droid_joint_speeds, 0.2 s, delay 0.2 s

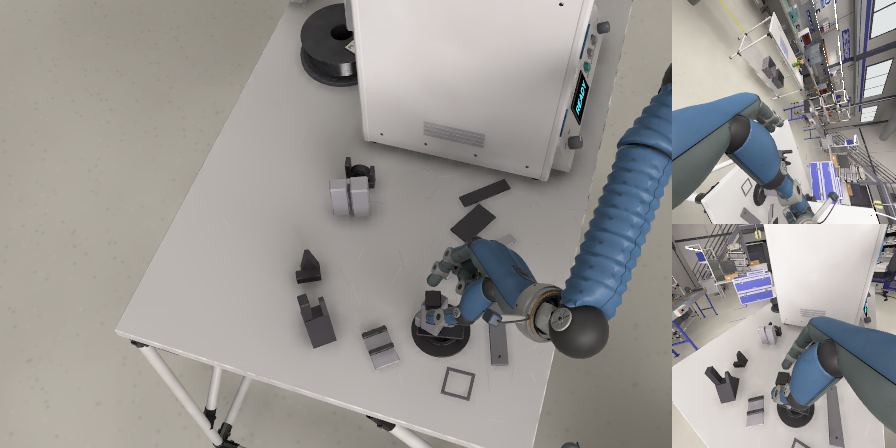R joints 92 14 73 95 45 100 -7, 792 -65 1155, 61 15 -78, 24 -97 1, 27, tips 28 39 198, 27 111 200, 11 71 107, -18 66 96. L joints 141 61 6 142 -34 51 62, 616 261 1322, 59 -81 3, -75 -53 40, 154, tips 26 17 196, 37 -167 198, 7 -168 200, -22 -169 194. Torso joints 479. Camera 669 531 2386, 24 -48 -85, -94 -32 -9

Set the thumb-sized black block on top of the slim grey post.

[0.30, 0.12, -0.02, 0.40, 0.29, 0.16, 0.15, 0.76, 0.000, 0.000, 0.000, 0.000, 0.000, 0.000, 0.002, -0.015, 0.027, 0.000, -0.005, 0.005, -0.03, 0.01, 0.01, 0.00, -0.02, 0.01, 0.00, 0.00, 0.000, 0.000, 0.000, 0.000, 0.000, 0.000, 0.000, 0.000, 0.000, 0.000, 0.000, 0.000, 0.008]
